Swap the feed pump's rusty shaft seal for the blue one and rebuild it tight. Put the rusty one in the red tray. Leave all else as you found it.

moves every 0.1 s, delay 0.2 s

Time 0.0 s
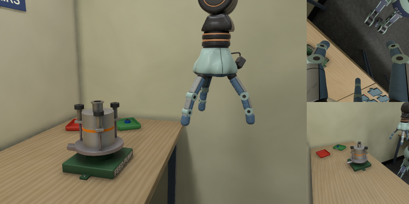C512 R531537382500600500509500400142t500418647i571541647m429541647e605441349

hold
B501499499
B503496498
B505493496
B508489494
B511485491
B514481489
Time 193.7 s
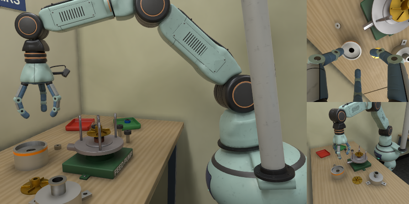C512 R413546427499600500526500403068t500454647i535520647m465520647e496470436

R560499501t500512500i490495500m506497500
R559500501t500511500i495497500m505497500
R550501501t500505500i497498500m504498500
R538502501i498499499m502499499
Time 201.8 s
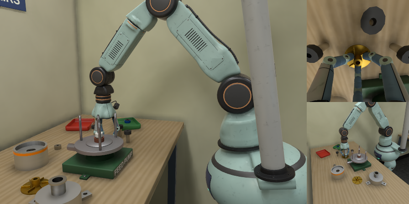C512 R449587476500600500558500419025t500480646i519511646m482510645e507462457

R500468499t500497500m497502501
R501461493500501500500
R502458484500503500500
R504457469500506500500
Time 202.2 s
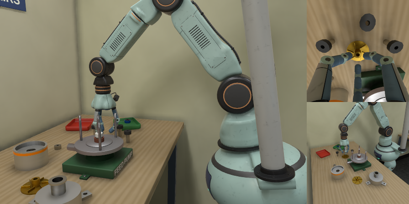C512 R449576476500600500558500419031t500476646i520512646m480512646e511458455

R505458456500509499500
R506459448500511499500
R506460444499513500500
R506468444499513500500
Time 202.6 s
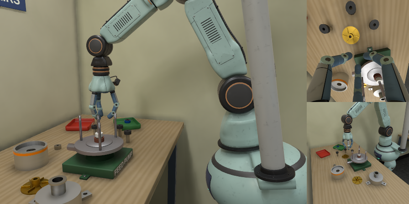C512 R450557460499600501549501413032t500476646i521512646m479512646e523450448

R506476445499512499500
R504487454499510499500
R503496464499508500500
R502502478
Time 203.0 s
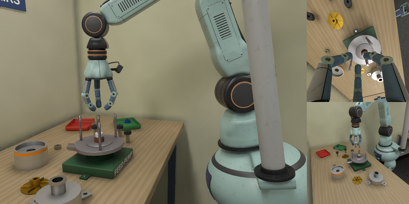C512 R453544437499600501532501405032t500476646i521512646m479512646e533446442

R501506491499502500500
R500515498
R499525499
R499532500
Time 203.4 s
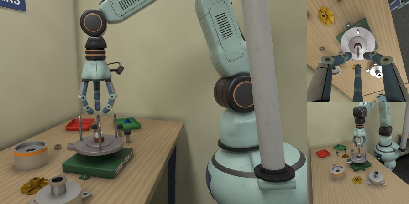C512 R454546428499600500526500403032t500476646i521512646m479512646e533445441

R500534500
R501530500
R500522500
R500513500
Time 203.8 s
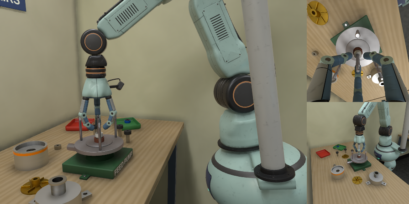C512 R454560428500600500526500403032t500476646i521512646m479512646e527448440

R500506500t500504500i497498500m504498500
R500502500
Rt500504500i497498500m504497500
Rt500504500i497498500m504497500
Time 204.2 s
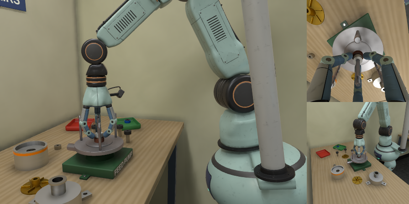C512 R454565428499600500526500403028t500478646i519511646m481511647e523449440

R500500500t500504500i497498500m504497500
Rt500504500i497498500m504498500
Rt500501500i499500500m502499499
Rt500505497i492496496m508495495
Rt500511494i485492492m515491491
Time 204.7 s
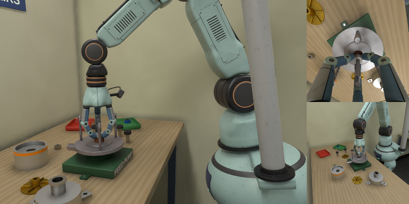C512 R454565428499600500526500403020t500482647i516509647m485509647e523449440

Rt500514493i482489489m518489489
Ri483490490
hold
hold
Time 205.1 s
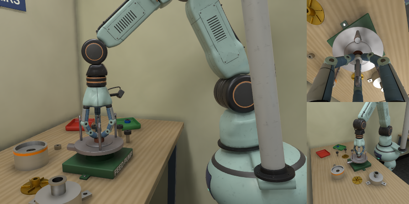C512 R454565428499600500526500403017t500483646i515509646m486508646e523450440

R500498500
R500496500
R500490500
R500483500
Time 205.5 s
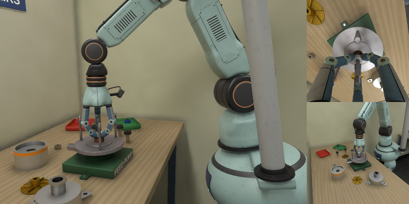C512 R454564428499600500526500403017t500483646i515508646m486508646e524449440

R500478500
R500477500
R500476500
R500476500
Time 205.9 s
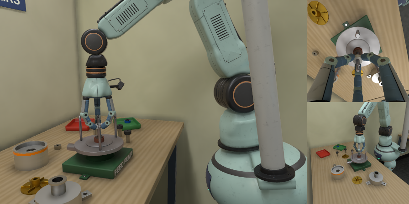C512 R454557428499600500526500403017t500483646i515508646m486508646e527448440

R500479500
R500481500
R500488501
R499493502
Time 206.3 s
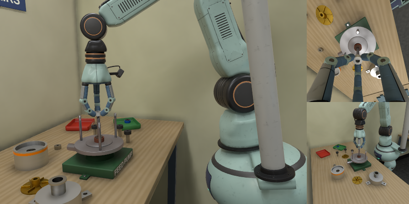C512 R454547428499600500526500403017t500483646i515508646m486508646e532446441

R495497507
R491499512
R486503520
R482506527
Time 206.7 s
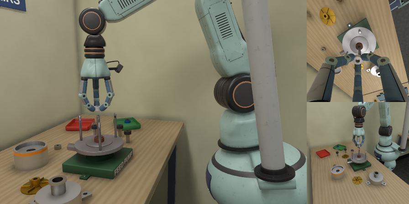C512 R453544430499600500526500403017t500483646i515508646m486508646e533445441

R479514531
R478522532
R477529533
R477534534
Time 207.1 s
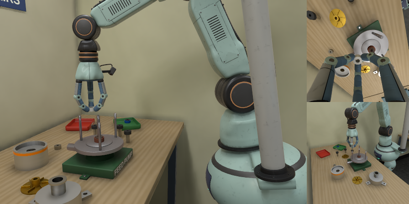C512 R444548442500600499526499403017t500483646i515508646m486508646e526448443

R477537534
R478537533
R479538531t500514493i484490490m516489490
R481537528
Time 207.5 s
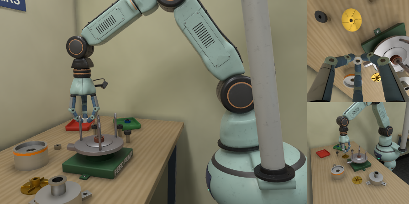C512 R434563457500600499526499403017t500483646i515508646m486508646e512457447

R486534521
R490531514
R495525507
R498520502
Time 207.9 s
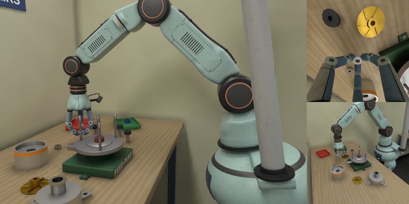C512 R427579468500600499526500403017t500483646i515508645m486508646e500468453

R500515500
R500510500
R500505500
R500502500t500511495i488492494m512492493
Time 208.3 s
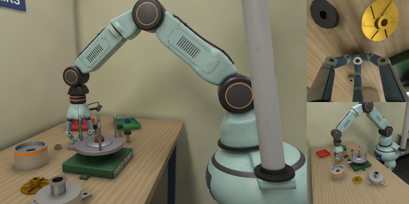C512 R426587469500600500526500403017t500483646i515508645m486508646e496473455

R500501499t500504498i496497498m504497498
Rt500499500i501501500m499500500
Rt500497500i502502500m497501500
Rt500496500i503502500m497502500
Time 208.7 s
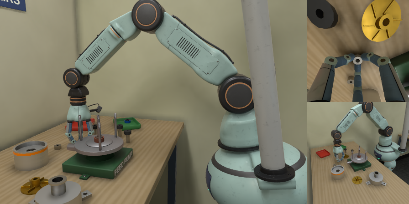C512 R426588469499600500526500403018t500482646i515509646m486508646e495473455

hold
Rt500499500i501500500
hold
hold
hold
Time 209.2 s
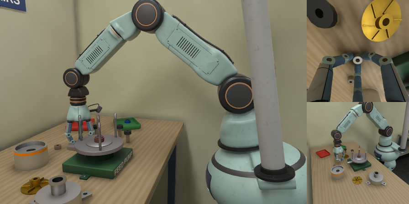C512 R426588469499600500526500403025t500479646i518510646m483510646e495473455

R500496500
R500489500t500496500i503502500m495503500
R501476500t500495500i504503500
R502465499m495503500
R505458493t500498501i503502501
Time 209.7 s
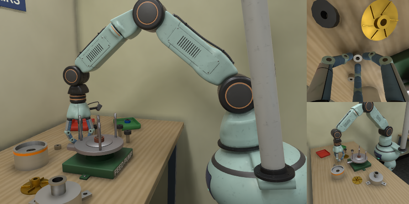C512 R426585469499600500526500403029t500477646i520511646m480511646e496472454

R509455485
R518455473
R525456464
R529456459
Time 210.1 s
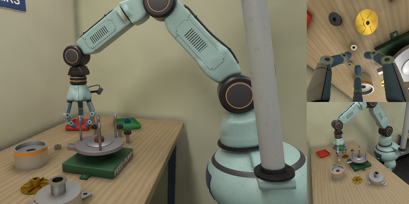C512 R429566464499600500526500403037t500473647i523513647m477513646e504463452

R530457455t500499500
R530466455
R530475456
R527486460
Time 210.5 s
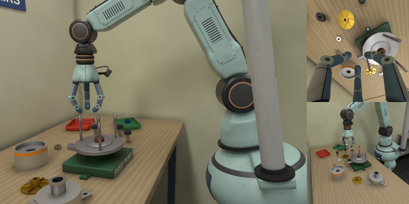C512 R442547446498600500526501403037t500473647i523513647m477513646e521451444

R522496467
R514506478
R507514489
R502525496
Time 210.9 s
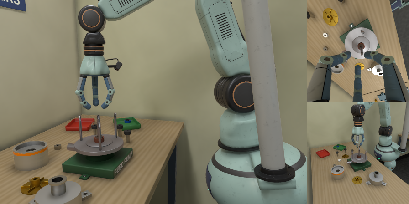C512 R453542430499600500526501403038t500473647i523513647m477513646e533445441

R500535499500500499500
R500541500
R500540500
R500532500
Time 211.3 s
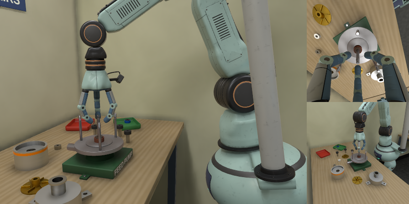C512 R454555428500600500526500403038t500473647i523513647m477513646e529447440

R500524500
R500514500
R500506500t500506500i495497500m503498501
R500503500
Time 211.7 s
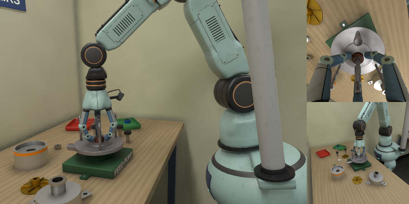C512 R454568428500600500526500403038t500473647i523513647m477513646e522450440

Rt500506500m504498500
Rt500506500i499500500m505498500
Rt500501500m505498500
Rm504498500
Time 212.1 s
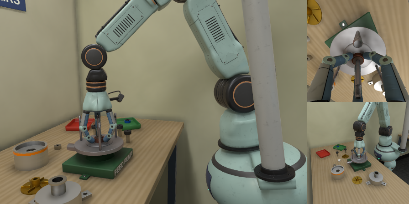C512 R454568428500600500526500403029t500478647i520512647m480511647e521451440

Rt500507497i492495497m507496497
Rt500518492i479488489m519489489
Rt500527485i469482479m529483479
Rt500528484i467481476m531482476
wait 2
R500500499m530481477
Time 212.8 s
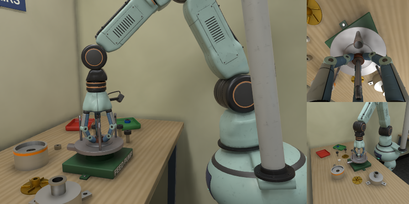C512 R454569429500600500526500403023t500481646i518511646m484510646e521451440

R500498499
R500495500
R500492500
R500490500
R500489500
R500486500
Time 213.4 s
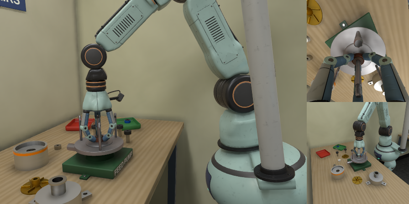C512 R454568428500600500526500403023t500481646i518511646m483510646e522450440

R500486500i469480477
R500490500
R501494500
hold
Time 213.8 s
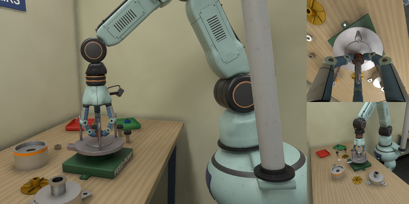C512 R454563428500600500526500403023t500481646i518511646m483510646e524449440

hold
hold
R500499500t500524487i472482481m527483481
R500497500t500522488i475483483m525484483
R500491500t500520490i476484485m523485485
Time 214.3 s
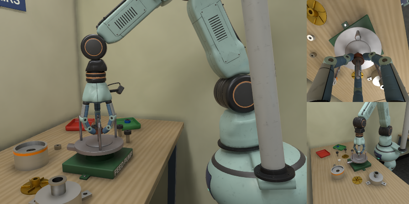C512 R454562428500600500526500403023t500481646i518511646m483510646e525449440

R500485499t500519490i478485486m522486486
R500481499t500518491i478486487m521487487
R500482500i479486488m520487488
R500481500t500518492i479487488m519487488
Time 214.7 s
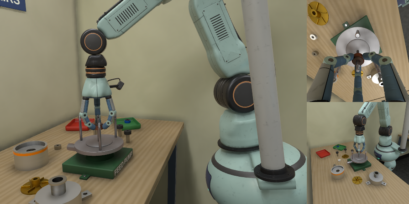C512 R454557428500600500526500403024t500481646i518511646m483510646e527448440

R500480500t500517492i480487488
R500480500m519488489
R500481501
R500485501i480488489m518488489
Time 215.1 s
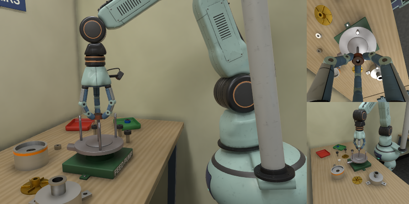C512 R454548428500600500526500403024t500480647i518511646m483510646e531446441

R499491502
R496496508
R493499515
R490500524
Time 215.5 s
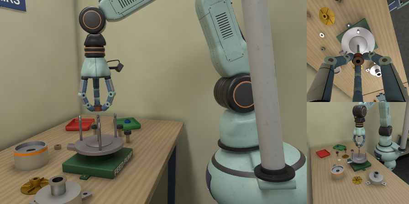C512 R454543429500600500526500403024t500480647i518511646m483510646e533445441

R487500531500500501500
R485500535
R484500537501500501500
R483500537
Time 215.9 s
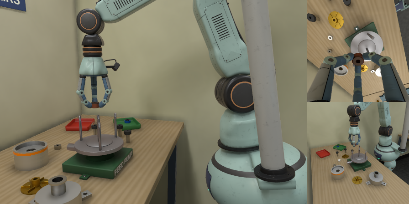C512 R449543441499600500526500403024t500480647i518511646m483510646e530446442

R483500537
R484500537
R484500537501500501500
R484500537
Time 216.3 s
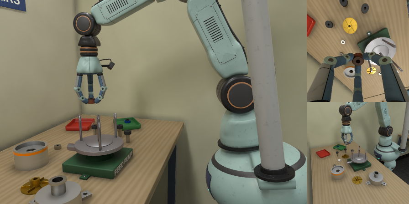C512 R441543457499600500526501404024t500480647i518511646m483510646e524449446

R484500537501500501500
R483500537
R483500537501500501500
R484500537
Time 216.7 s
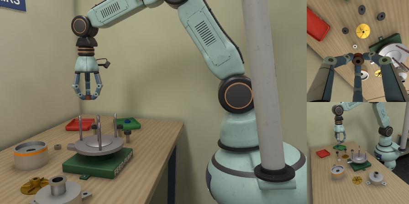C512 R434543474498600501526501404024t500480647i518511646m483510646e517454451

R483502537
R483509537501500501500i481487489
R484517537
R484525537
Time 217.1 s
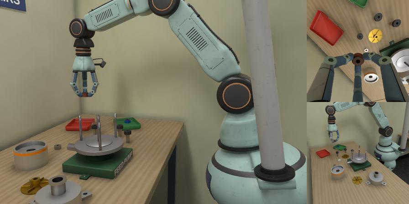C512 R426544490497600501526502404024t500480647i518511646m483510646e509461458

R483532537501500501500
R483536537501500502500
R484536537
R484534537
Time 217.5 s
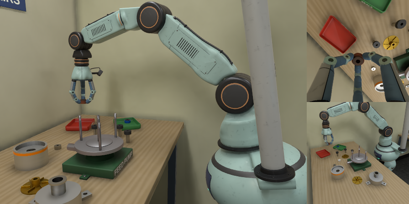C512 R419556506497600502526503404024t500480647i519510646m483510646e499473467

R484530535
R486523530501500501500
R489516523
R494509513
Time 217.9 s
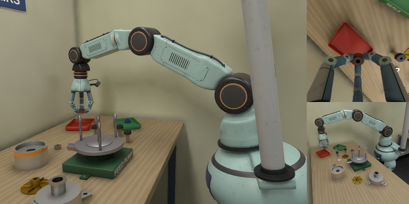C512 R412570522496600502526503404024t500480647i519510646m483510646e491492477

R497504506
R499501503
R500501501500500501500
R500500500m517487490
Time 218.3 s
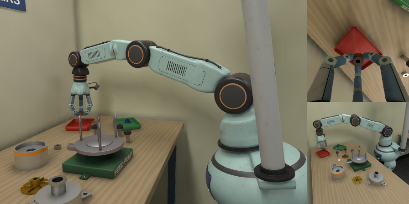C512 R410573527495600503526504404024t500480647i519510646m483510646e488503482

hold
hold
hold
hold
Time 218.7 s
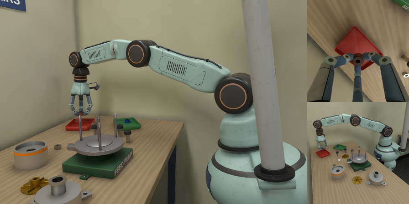C512 R410574528494600503526504404024t500480647i518510646m483509646e488503482

R500503500
R500507500
R500514500
R500520500
R499521500
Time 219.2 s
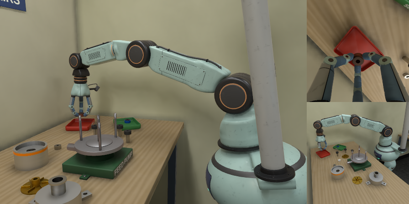C512 R410576528495600503526504404024t500480647i518510646m483509646e488503482

R500519500
R500514500
R500511500
R500507500
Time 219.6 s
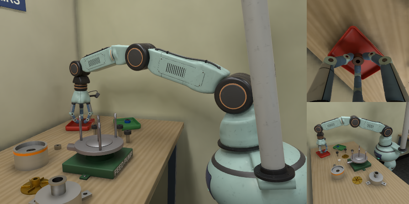C512 R410584527495600503526504404024t500480647i518510646m483509646e487506482

R500503500t500513494i485490492m514491492
Rt500504498i495497498m505497498
Rt500499500i501500500m499500500
Rt500497500i503502500m497501500
Rt500496500i504502500m496502500
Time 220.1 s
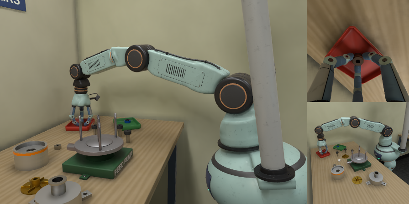C512 R409587527494600503526504404026t500479647i519511646m482510646e487507483

Rt500495500i505503500m496503500
Ri503502500
Rt500498500
hold
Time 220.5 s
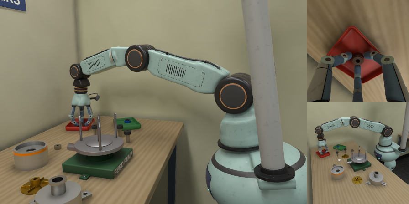C512 R409587527494600503526504404036t500474647i523513646m478512646e487507483

hold
R500495500
R500489500
R500479500i499500500
R502472500500501500500
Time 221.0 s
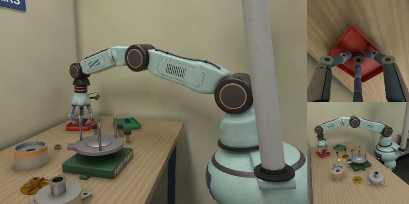C512 R409585527494600503526504404038t500473647i524514646m477513646e487507483

R510475502500504499500
R520484505500509499500
R535493509499516499500
R548497511499521499500
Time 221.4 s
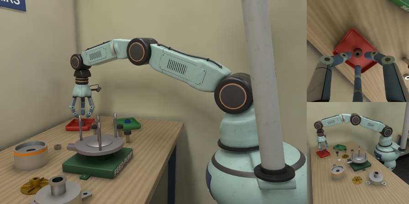C512 R412575528495600503522504402038t500473647i523514646m477513646e489501482

R556499513499524499500
R558500513498525498500
R560500514498526498500
R559500514498526498500
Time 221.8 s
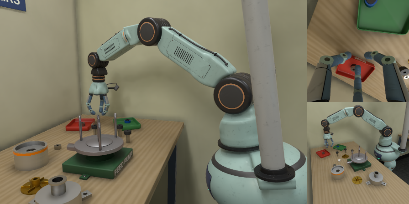C512 R434574534497600503489502401038t500473647i523514646m477513646e499483482

R553500513498524498500
R544500511499519499500
R529500507499513499500
R514500503499507499500
